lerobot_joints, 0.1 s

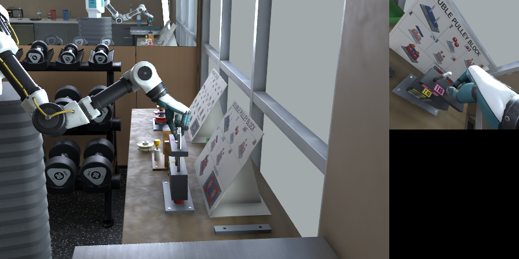R joints 25 28 94 11 -85 9, 534 -450 213, -4 -17 -98, 97 -24 0, 0, tips 16 45 123, 17 51 124, 6 45 63, -10 43 56, -22 42 51. Torso joints 447. Base. Camera 79 -1732 661, 35 89 -30, 93 -36 2
{"j1.pos": 25.5, "j2.pos": 28.3, "j3.pos": 94.1, "j4.pos": 11.4, "j5.pos": -84.5, "j6.pos": 8.7, "grip.pos": 0, "thumb_x.pos": 15.8, "thumb_y.pos": 44.9, "thumb_z.pos": 123.3, "index_x.pos": 16.8, "index_y.pos": 50.9, "index_z.pos": 124.3, "middle_x.pos": 6.5, "middle_y.pos": 45.2, "middle_z.pos": 62.8, "ring_x.pos": -9.8, "ring_y.pos": 43.5, "ring_z.pos": 55.9, "little_x.pos": -21.8, "little_y.pos": 42.1, "little_z.pos": 50.9, "t1.pos": 447.2, "forward.pos": 0.0, "left.pos": 0.0, "turn_left.pos": 0.0}

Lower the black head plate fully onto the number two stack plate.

{"j1.pos": 24.1, "j2.pos": 27.0, "j3.pos": 91.2, "j4.pos": 9.6, "j5.pos": -81.0, "j6.pos": 9.9, "grip.pos": 0, "thumb_x.pos": 16.8, "thumb_y.pos": 71.7, "thumb_z.pos": 108.8, "index_x.pos": 21.9, "index_y.pos": 25.2, "index_z.pos": 109.3, "middle_x.pos": 6.5, "middle_y.pos": 45.2, "middle_z.pos": 62.7, "ring_x.pos": -9.8, "ring_y.pos": 43.7, "ring_z.pos": 55.5, "little_x.pos": -21.5, "little_y.pos": 42.1, "little_z.pos": 50.9, "t1.pos": 447.2, "forward.pos": 0.0, "left.pos": 0.0, "turn_left.pos": 0.0}
